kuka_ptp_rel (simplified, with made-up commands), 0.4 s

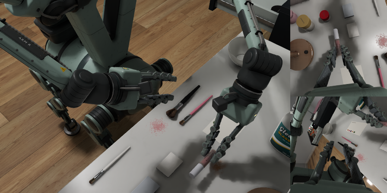R joints -16 133 1 113 20 48 139, 506 -183 151, 22 83 -51, 32 -55 -77, 34. L joints 99 -4 -100 44 125 -67 132, 667 -194 50, 1 -51 -86, -100 1 -2, 15. Torso joints 212. Camera 800 -579 700, -44 47 -76, 74 68 0

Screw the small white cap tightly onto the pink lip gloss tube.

L: PTP_REL {A1 -2.46, A2 -5.62, A3 -0.19, A4 -9.31, A5 -0.61, A6 -2.93, A7 -2.40}
L: GRIP(0.3)
